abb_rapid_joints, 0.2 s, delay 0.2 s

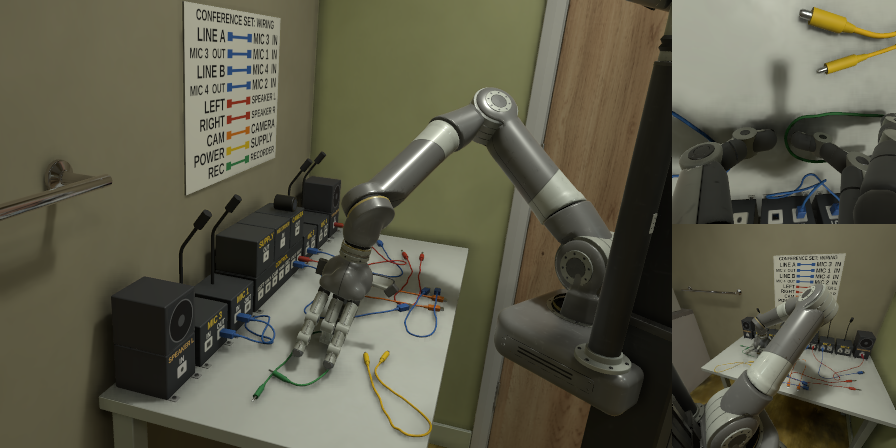R joints 5 49 76 118 -80 62 -40, 359 418 9, 9 18 -98, -60 80 9, 17, tips 0 -21 158, 30 123 159, 0 19 160, -30 123 158. Torso joints 563. Camera -430 1059 574, 74 -60 -30, -61 -79 7
MoveAbsJ [5.2,48.6,76.0,118.3,-80.4,61.6,-39.6], vmax, fine, tool0;
g_MoveTo 16.5;
Set_thumb [0.0,-20.9,157.8];
Set_index [30.3,122.7,158.7];
Set_middle [0.0,18.9,159.7];
Set_ring [-30.3,122.9,158.4];
Set_torso [562.6];

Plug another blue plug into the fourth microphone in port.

MoveAbsJ [5.1,48.4,76.2,118.2,-80.2,61.8,-39.7], vmax, fine, tool0;
g_MoveTo 15.9;
Set_thumb [0.0,-20.8,157.6];
Set_index [30.3,124.7,156.9];
Set_middle [0.0,18.5,159.5];
Set_ring [-30.3,124.4,157.1];
